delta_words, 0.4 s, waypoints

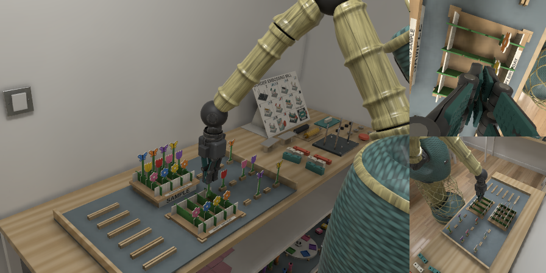R 53 668 1115, 0 100 1, 71 0 -71, 2. Base. Camera 833, 2 42 91, 100 -5 0

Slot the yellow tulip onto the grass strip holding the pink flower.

R left 56 down 10 near 56 tipleft 1 close 2 B500500500
